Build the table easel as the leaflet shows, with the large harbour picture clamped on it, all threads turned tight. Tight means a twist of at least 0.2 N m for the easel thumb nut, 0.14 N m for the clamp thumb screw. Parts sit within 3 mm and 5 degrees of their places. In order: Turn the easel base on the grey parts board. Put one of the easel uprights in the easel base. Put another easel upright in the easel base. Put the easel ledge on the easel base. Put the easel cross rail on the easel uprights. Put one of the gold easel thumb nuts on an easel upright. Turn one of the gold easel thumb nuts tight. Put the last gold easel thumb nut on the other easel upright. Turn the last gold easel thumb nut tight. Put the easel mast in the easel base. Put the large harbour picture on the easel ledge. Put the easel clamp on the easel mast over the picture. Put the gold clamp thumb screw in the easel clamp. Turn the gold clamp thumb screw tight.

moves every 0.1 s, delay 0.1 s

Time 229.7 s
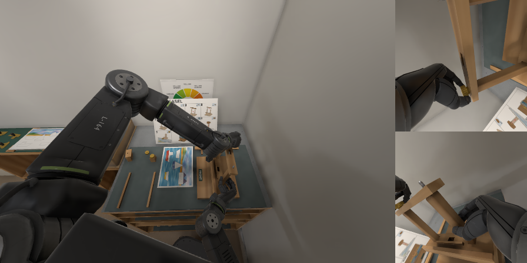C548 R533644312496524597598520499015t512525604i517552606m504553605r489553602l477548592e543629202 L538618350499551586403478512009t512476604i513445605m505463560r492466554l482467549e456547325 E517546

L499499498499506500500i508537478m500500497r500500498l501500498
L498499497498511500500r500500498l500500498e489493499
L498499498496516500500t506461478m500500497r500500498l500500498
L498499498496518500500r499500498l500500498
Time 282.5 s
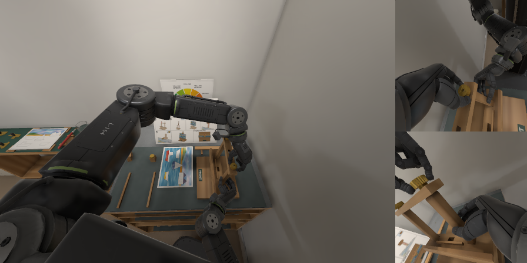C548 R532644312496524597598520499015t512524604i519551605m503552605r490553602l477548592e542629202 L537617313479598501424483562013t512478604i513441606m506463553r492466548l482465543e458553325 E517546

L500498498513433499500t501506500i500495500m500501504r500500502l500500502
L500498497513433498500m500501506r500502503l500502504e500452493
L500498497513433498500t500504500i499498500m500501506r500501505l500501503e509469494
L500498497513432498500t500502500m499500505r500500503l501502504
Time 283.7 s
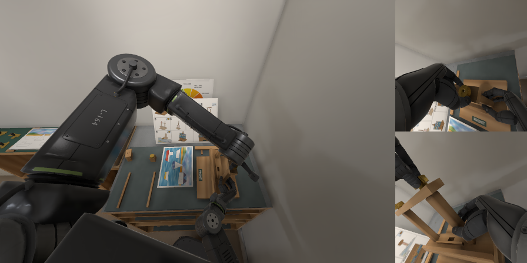C548 R533644312496524597598520499015t512524604i519551605m503552605r490553602l477548592e542629203 L537616313481598499428486432011t512478604i513444605m505464561r492466555l482467550e465537323 E517546

Lt501487496i502513496
L499499498499507500500t501486496i502513496m500500497r500500498l501500498
L499500498496521500500t502486496r500500498e487497501
L499500499493534500500i502514496m500500497r500500498l501500498
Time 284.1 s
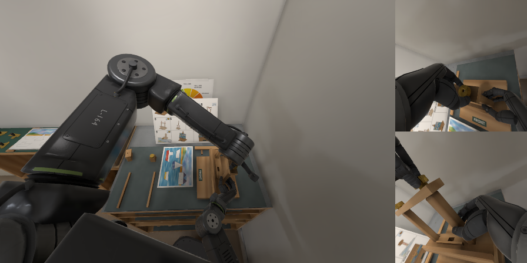C548 R532644312496524597598520499015t512524604i519551605m503552605r490553602l477548592e542629203 L537616313480598500424485436010t512477604i512444605m505464558r492466551l483467547e463537323 E517546

L500499499492543500500t501488497i502512497r499500498l500500498
L500499499491547499500t501491498i502510497m500500497r499500498l500500498
Rt502521493r500497499 L500499499490548499500t500488497i502512496r500500498l500500498
L500499499490549499500t501486496i503515495m500499498r500499498
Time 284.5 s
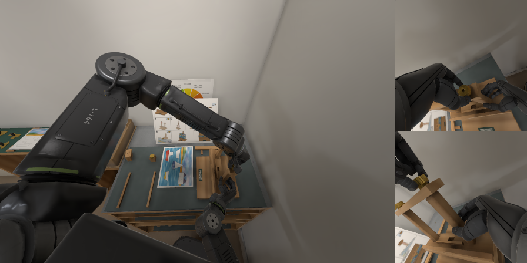C548 R533644311496524597598520499015t512524604i519551605m503552605r489553602l477548592e543629202 L537616313479598500404480480010t513477604i512444605m505464554r492466549l482467545e457537324 E517546

L500499499490549499500t501484496i503517495l500499499
L500499499490549499500t501482495i503519494
L500499499490549499500t502480493i503521492m500499499r500499499
L500500498490550499500t502480493i504523492l500499499
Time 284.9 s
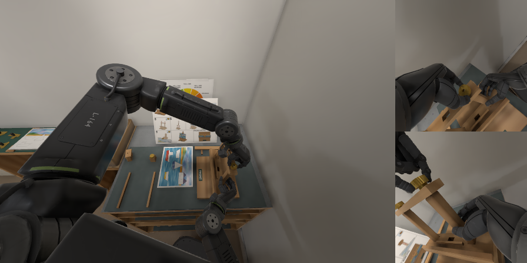C548 R533644311496524597598520499015t512524604i519551605m503552605r489552602l477548592e542629202 L537616313479598500407480531010t512476604i512444605m505463553r492465548l482466544e455546325 E517546

L500500498490550499500r500499499e519533501
L500499498490545499500
L499499498492535499500
L499499498495523499500t504489497i498514495
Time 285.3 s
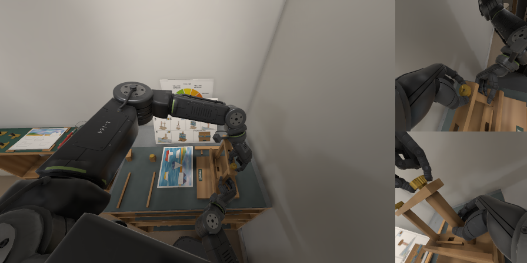C548 R532644311496524597598520499015t512524604i519551605m504552605r489552602l477548592e542629202 L537617313480598500433487573009t508475604i519445606m505462553r492464547l482465543e461555325 E517546

Lt502499500i499500500
L499499499502495500500t502501500i499498500
L499500499506472501500t502501500i500498500e482484501
L498500499510451501500t502502500i500498500
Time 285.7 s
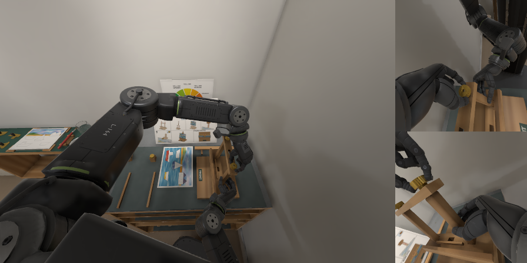C548 R532644311496524597598520499015t512524604i519551605m504552605r489552602l477548592e542629202 L537617313480598500434487574012t509477604i518442606m505462553r492464547l482465543e461556325 E517546

L499499499513438500500t501502500i500497500
L499498498513434499500t502507500i499494500m500501503r500500502l500500502
L500498497513434498500t502506500i496495499m500501506r500501503l500501503e499449493
L500498496512435498500i497498500m500502506r500501506l500501505e507464494
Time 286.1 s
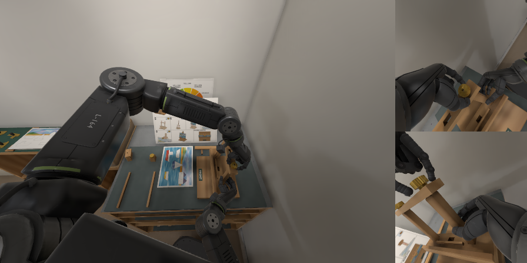C548 R533643312496524597598520499015t512524604i519551605m503552605r489552602l477548592e543629202 L537616314478598501403479514020t511483604i517437606m505463556r492465549l482466544e456541324 E517546

L500498497513434498500i496500500m500500505r500501505l500501503e517480495
L501498498513436498500t501495501i497502500m500500505r500501505l501501504
L502498500512446498500i498505500
L502497500510460498500i499506499m500500502
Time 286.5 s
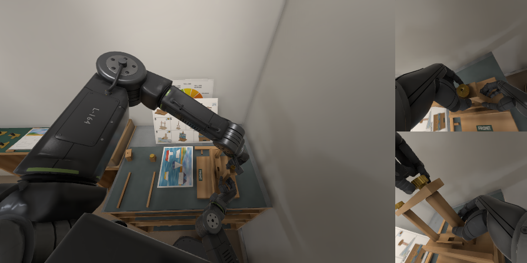C548 R533643312496524597598520499015t512524604i519551605m503552605r489552602l477548592e543629203 L537616313479598499416482449017t512481605i513438606m505464562r492466555l482467549e461536323 E517546

L501498500506476499500t500494500i500506500l500500501
Lt500494500i500506500
Lt500499499i500502500
Lt501493498i501507498m500500499
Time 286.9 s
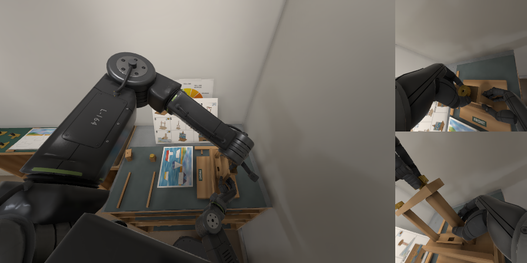C548 R533643312496524597598520499015t512524604i519551605m503552605r489552602l477548592e542629203 L537616313481598500428486432012t512478605i513443606m505464562r492466555l482467550e465537323 E517546

Lt502484495i502515495m500500498r500500498l500500498
Lt503476492i503521492m500500497
L500499498499504500500m500500497r500500497l501500498
L500499498497517500500t503477492i503521493m500500497l501500498e490498501
L500499498494531500500m500500497r500500498
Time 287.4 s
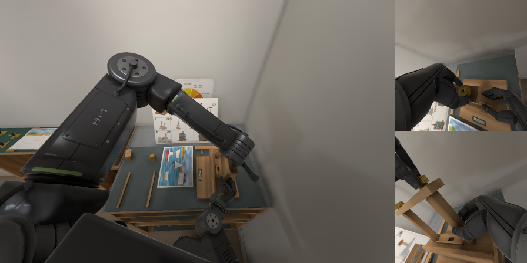C548 R533643312496524597598520499015t512524604i519551605m503552605r489552602l477548592e542629202 L537616313480598500427485433010t512476604i512444605m505464559r492466553l483467548e464537323 E517546

L500499499492542500500i504521492r500500498l500500498
L499499499490547499500t502482494i503518494m500500497r500500498l500500498
L500499499490549499500t502488496i502513496r500500498
L500499499490549499500t502485496i502515496m500500498r500500498l500500498
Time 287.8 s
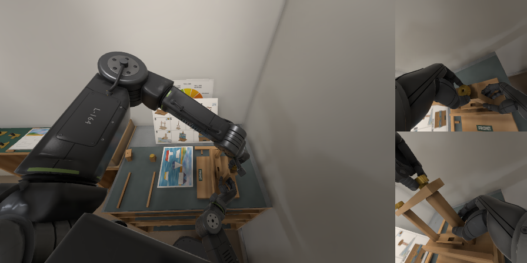C548 R533644311496524597598520499015t512524604i519551605m503552605r489552602l477548592e543629202 L537616313479598500406480471010t512476604i512444605m505464556r492467550l482467545e458537323 E517546

L500499499490549499500t502483494i503517494m500499498l500499498
L500499499490549499500t502481493i503520493r499499498
L500499499490549498500t502479493i504522492
Rt503522492 L500499498490549498500m500499499l500499499e507536503
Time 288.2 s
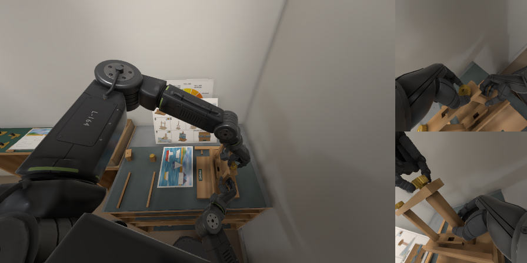C548 R532644311496524597598520499015t512524604i519551605m503552605r489552602l477548592e542629202 L537616313479598500405480523010t513476604i512444605m505463553r492466548l482466543e455545325 E517546

Re500500501 L499499498490550499500r500499499
L499499498490547499500
L499499498492537499500
L499499498494525499500t502486496i502515496
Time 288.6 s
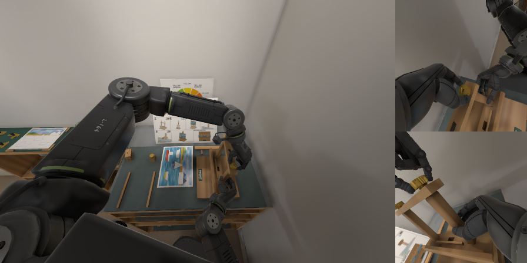C548 R532643311496524597598520499015t513524604i519551605m504552605r489552602l477548592e542629202 L537616313480598500429486569010t512476604i513444605m505462553r492465547l482465543e460554325 E517546

L499499498t500497499i500504499
L499500498501500500500t500501500i500499500
L499500499506477501500t500501500i500499500
L499500499510456501500t501501500i501498500e477473501
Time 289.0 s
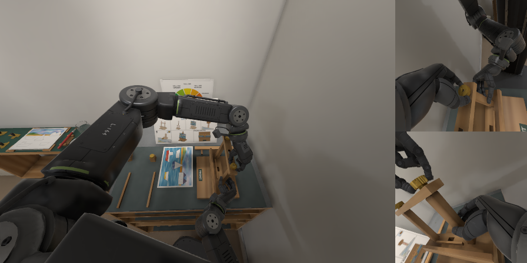C548 R532644311496524597598520499015t513524604i519551605m503552605r489552602l477548592e542629202 L537616313481598499438488578013t512478605i513442605m505462553r492465547l482465543e461555325 E517546

L499499499512440500500t501502500
L500498499513434499500t501507500i500495500m500501502r500500501l500500501
L500498498513433499500t500506500m500500505r500501503l500501503e497448493
L500498497512435498500m500500505l501502504e505464494
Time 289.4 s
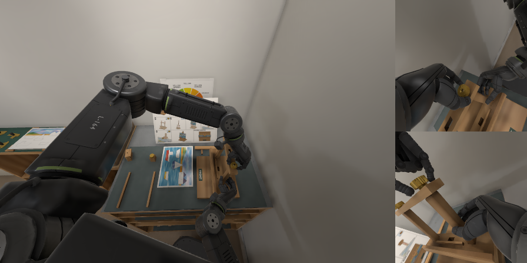C548 R533643312496524597598520499015t513524604i519551605m503552605r489552602l477548592e543629202 L537616314478598501404479518020t513483605i513437606m505463555r492466548l482466544e456540324 E517546

L501498497513434498500i499500500m500500505r500501506l500501504
L501498498513434498500t500496500i500504500m500501506r500500506l500501505
L502498499512443498500t500494500i500506500
L502498500510457498500i500506500
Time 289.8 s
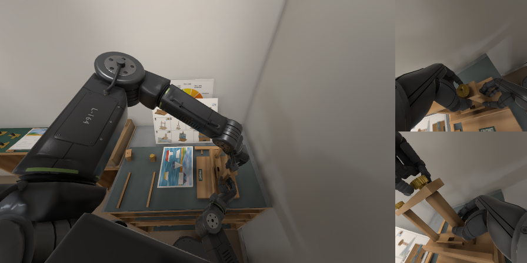C548 R533644312496524597598520499015t513524604i519551605m503552605r489552602l477548592e543629203 L537617313479598499415481451017t512481605i513440606m505463562r492466555l482467550e461536323 E517546

L502498500507474498500t500495500i500506500
Lt500496500i500501500
L500499499t500497499i500505499
L499499498501498500500t501490497i501512497m500500498r500500498l501499498
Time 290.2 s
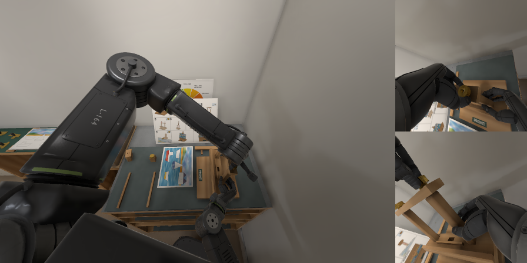C548 R533644312496524597598520499015t513524604i519551605m503552605r489552602l477548592e542629203 L537617313481598500428486433013t512478605i513442606m505463563r492466555l482468550e465537323 E517546

Lt502483495i503519494m500500497
Lt503480494i504520493r500500497
L500499499t503479493i504521492m500500497l500500498
Lr500500498l500500498
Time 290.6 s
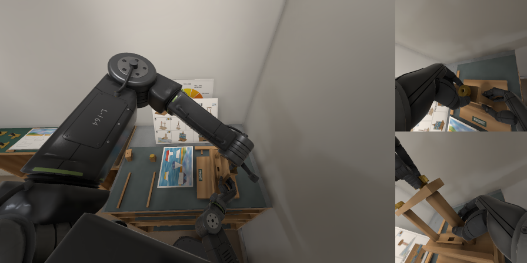C548 R533644312496524597598520499015t513524604i519551605m503552605r489552602l477548592e543629202 L537617313481598500428486432010t512477604i514444606m505463560r492466553l483467548e465537322 E517546

L500499498499503500500t503478492i502522491m500500497r500500498l500500498
L500499498497515500500r500500498l500500498e490498501
L500499498494529500500m500500497r500500498
L500499499492540500500t503485496i502516495r500500498l500499498
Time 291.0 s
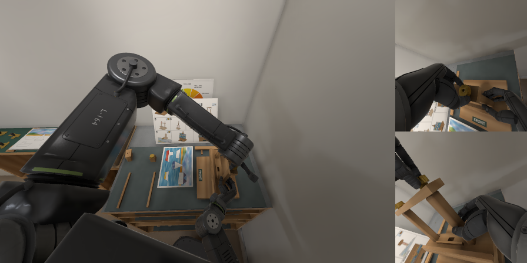C548 R533644311496524597598520499015t513524604i519551605m503552605r489552602l477548592e542629202 L537617313481598500424485437010t512476604i513445605m505463557r492466551l482467546e463536323 E517546

L500499499491546500500t502491497i501510497m500500498r500500498
L500499499490548500500m500500498r500499498l500499498
L500499499490549499500t501488496i501513496m500499498
L501499499490549499500t501486496i502516495l500499499
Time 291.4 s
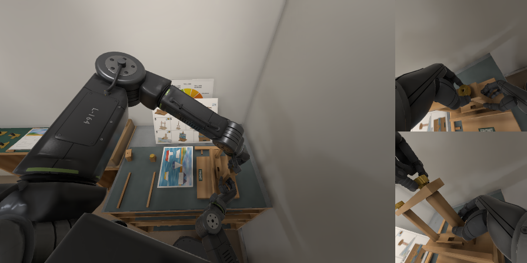C548 R533644311496524597598520499015t513524604i519551605m503552605r489552602l477548592e543629202 L537617313479598500404479481011t513477604i512444605m505463554r492466548l482465544e457537323 E517546

L501499499490549498500t501484495i503518494r499499499
L500499499490549498500t501482494i503520493
L500499498490549499500t502479493i504522492
L500499498490550499500t502478493r500499500e516535502
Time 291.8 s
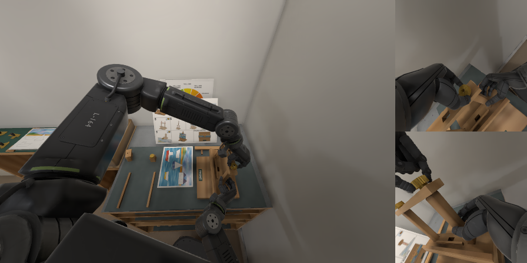C548 R533644311496524597598520499015t513524604i519551605m503552605r489552602l477548592e543629202 L537617313480598500408481533010t513476604i512444605m505462553r491465547l482465543e456548325 E517546

L500499497490548499500t501479493i504523492
L500499497492539499500
L499499497494528499500t501484495i503518494
L499499498t500494499i501506499
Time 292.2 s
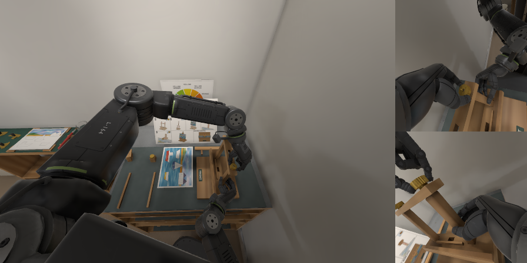C548 R532644311496524597598520499015t513524604i519551605m503552605r489552602l477548592e542629202 L537617313481598500433487573010t513476604i512444605m505462553r491464547l482465543e461557325 E517546

L499499499500504500500t501500500i501499500
L499500499504482501500t501501500i501498500e489489502
L499500499509459501500t501501500
L499500499512442501500t500502500i500498500e475459500
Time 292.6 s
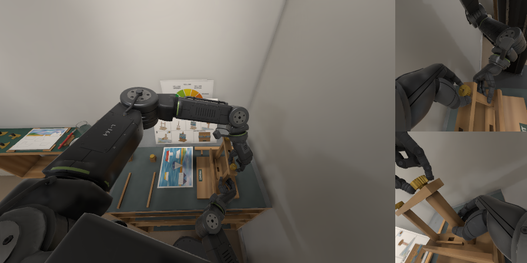C548 R532644311496524597598520499015t513524604i519551605m503552605r489552602l477548592e542629202 L537618313480598500433487573013t513478605i513442606m505462553r491464547l482465543e460555325 E517546

L499499498513434499500t500505500i499495500m500500502r500501501l500501501
L500498498513433498500m500501505l500500502
L500497497513435498500t500504500m500502506r500502505l500501503e503459493
L500498496512435498500m500501506r500500504l501502505
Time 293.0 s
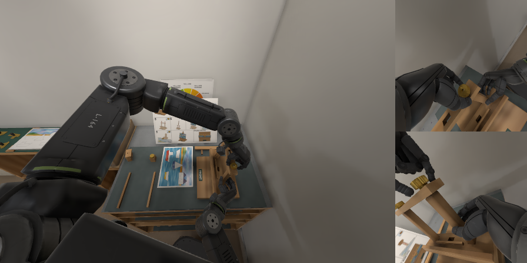C548 R533644312496524597598520499015t513524604i519551605m503552605r489552602l477548592e543629202 L537617313479598501403479512019t513482605i512437606m505463556r492465548l481465544e457538324 E517546

L501498497513434498500t499497500i500504500m500500505r500501506l501502505
L502498499512441498500t499494500i500506500
L502497500511453498500i500507500
L502498500507470498500t500495500i500507500r500500501l500500501
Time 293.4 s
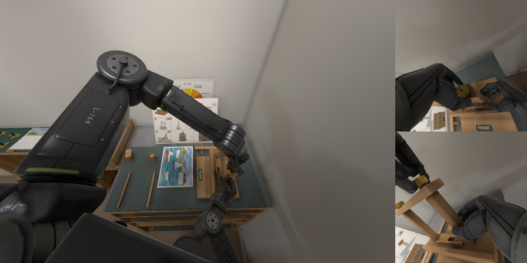C548 R533644312496524597598520499015t513524604i519551605m503552605r489552602l477548592e543629203 L537617313479598499417482448014t512479605i512441606m506464562r492466555l482467549e463536323 E517546

Rt501522491i498485494m500494497r501498500 Lt500496500i500502500
Lt501494499i501508498
Lt502485496i502516495m500500498r500500498l500500498
Lt503478492i504523491m500500497l501500498
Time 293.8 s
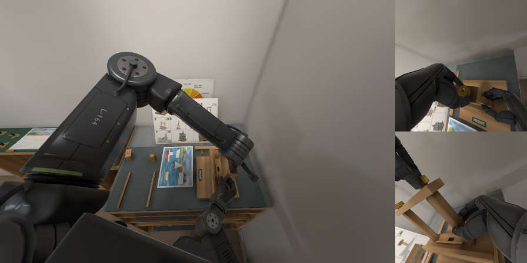C548 R533644312496524597598520499015t512524604i517551605m503552605r490553603l477548592e542629203 L537617313481598500428486432011t512478605i512444606m506464562r492466555l482467550e465537322 E517546

Ri499486495r501497499 Lt503478492r500500497
Lt503479493i504521493m500500497l501500498
L500499498498512500500t502489497i501512497r500500498e494497500
L500499498495526500500i501511497m500500497r500500498l500500498
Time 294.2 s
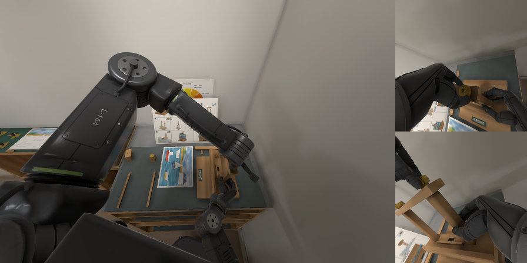C548 R533643312496524597598520499015t512525604i516552605m503552605r491553603l477548592e542629202 L537617313481598500428486432010t512477604i514445606m506463558r492466552l483467547e465536322 E517546

L499499498492539500500r500500498l500500498
L499499499491545500500t501489497m500500497r500500498
Rt503521493i501486495r500497499 L499499499490548500500
L500499499490548499500t501488497i502515496m500500498r500499498l500499498
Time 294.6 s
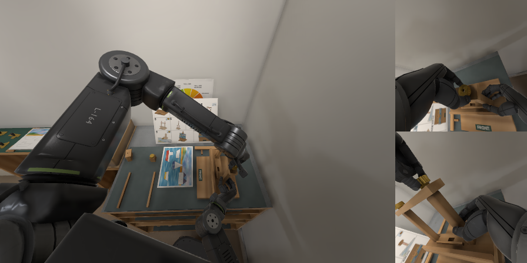C548 R533643312496524597598520499015t512525604i516552605m503552605r491553603l477548592e543629202 L537617313480598500408481466010t513477604i513444606m506463555r492467550l482467545e459536323 E517546

L500499499490549499500t501485496i502517495m500499498
L500499499490549498500t502483495i503519494
L500499499490549499500t502481494i504521493r500499499l500499499
L500499499490549499500t502479492i504523491
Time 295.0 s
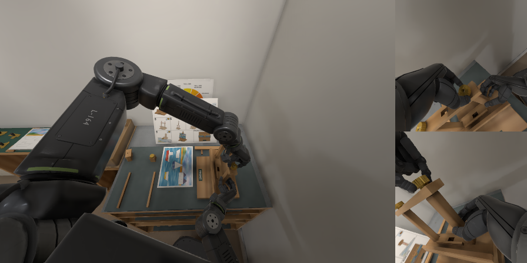C548 R532643312496524597598520499015t512524604i517551605m503552605r491553603l477548592e542629202 L537617313479598500404480518010t513476604i513444606m506462553r492466548l482466544e455544325 E517546

L500499498490550499500t502478492i503524491e513535502
L500499498490549499500r499499499
L500499498491541499500
L500499498494530499500t501482494i503521493
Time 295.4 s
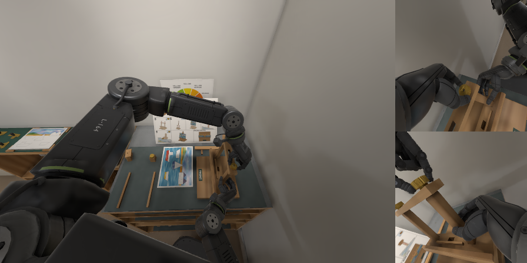C548 R532643311496524597598520499015t512524604i518551605m503552605r491552603l477548592e542629202 L537616313480598500425485565010t513476604i512444606m506462553r491465547l482465543e460554325 E517546

L499499498496518499500t500492498i501509498
L499499498499507500500t500501500i500499500r501501500
L499499499503486500500i500499500e492492502
L499500499508464501500t500501500i500499500
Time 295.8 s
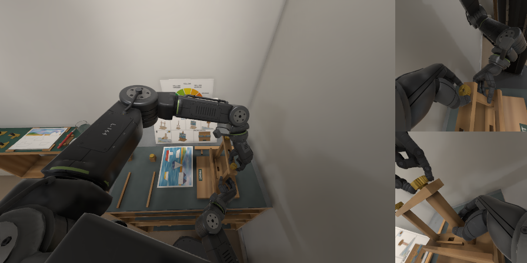C548 R532643311496524597598520499015t512524604i517551605m503552605r491552603l477548592e542629202 L537616313481598499440489579012t513478605i512442606m506462553r492465547l482465543e462556325 E517546

L499500499512445501500t500501500i500498500e476461500
L499499498513436500500t500504500i500496500r500500501
L500498498513433499500t500506500i500494499m500501504r500502502l501502502
L500498497513434498500i501496499m500500505r500501505l500502504e504454492
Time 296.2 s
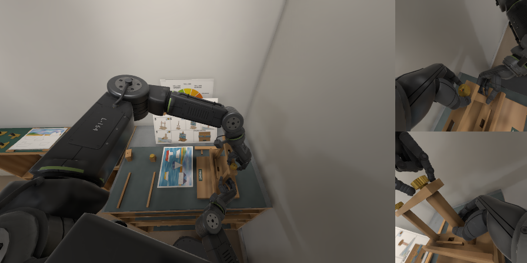C548 R533643312496524597598520499015t512524604i518551605m503552605r491552603l477548592e543629202 L537617313478598501408479534016t513480605i512439606m506462553r492465548l482465543e457542324 E517546

L500498497513435498500i501499500m500500506
L500499497513433498500t500498500m500500507r499500506l500500505
L502498499513439497500t500494500i500505500
L502498500511451497500i500506500
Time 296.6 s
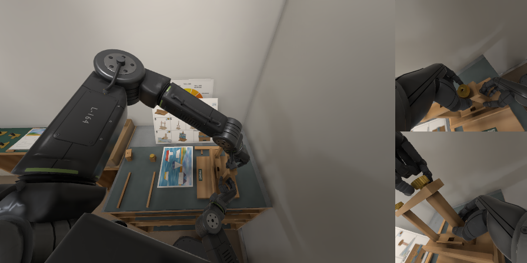C548 R533644312496524597598520499015t512524604i518551605m503552605r491552603l477548592e543629203 L537617313478598499409479464020t513483605i513437606m506463561r492467554l482467548e461535323 E517546

L502498500508467498500t500495500i500506500
Rt503522492m501495499r499498499 Lt500496500i500506500
L500499499t500501500i500506500
Lt501495499i501506499m500500499
